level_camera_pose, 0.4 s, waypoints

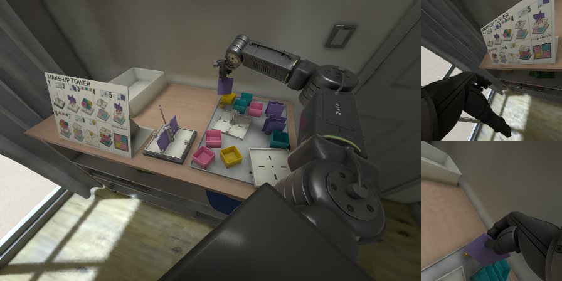R 58 321 667, -5 99 15, -18 -15 97, 0, tips 13 35 104, 20 44 105, 5 45 105, -8 34 48, -18 34 44. L -485 280 115, 0 100 0, 61 0 -79, 81, tips 13 10 103, 18 -89 104, 3 -90 105, -11 -90 102, -24 -88 86. Base. Head -38 49. Camera 528, 0 76 66, 100 0 0
R514580417495599515482485597000t500500500i500500500m500500500r500500500l500500500 L379570279500600500561500421081t500500500i500500500m500500500r500500500l500500500 B500500500 E500500

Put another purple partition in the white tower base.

R475575402493599514479484597000t507540470i494476486m498480485r500500501
